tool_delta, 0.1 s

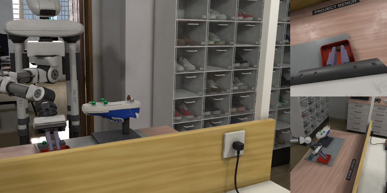R -318 425 1091, 31 72 -62, -89 0 -46, 14. Camera 479, 0 21 98, 100 -1 0

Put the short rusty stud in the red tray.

R499498503500500500486
